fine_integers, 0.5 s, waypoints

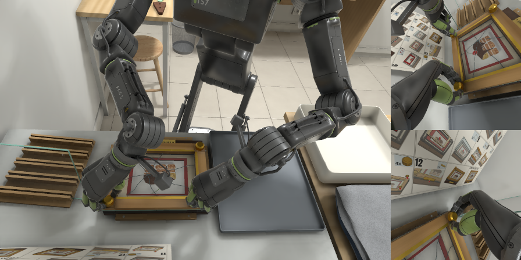R 619 -48 857, -9 -14 -99, 88 -48 -2, 16, tips 13 31 124, 24 64 125, 6 62 124, -9 40 61, -21 40 56. L 519 161 858, 0 0 -100, -65 76 0, 17, tips 16 -32 124, 24 -64 125, 6 -64 125, -10 -40 62, -21 -40 56. Base. Camera 828 210 1452, -64 -20 -75, -39 92 9
61870,-4840,85741,26316,15630,-2320,1638,1256,3137,12379,2365,6377,12473,614,6173,12420,-938,4001,6134,-2088,4013,5572,51867,16105,85783,10899,-29458,-18,1687,1606,-3221,12409,2404,-6390,12541,634,-6427,12496,-968,-4018,6167,-2086,-3960,5566,0,0,0

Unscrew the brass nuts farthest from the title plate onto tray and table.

62015,-4962,85761,19168,23211,-1700,147,1751,4187,12093,2252,5824,12402,609,5854,12312,-960,4113,5752,-2138,4116,5178,51906,15944,85754,20083,-24099,56,227,1490,-4137,12104,2291,-5765,12361,639,-6048,12381,-961,-4130,5716,-2111,-4101,5163,-12,-11,5
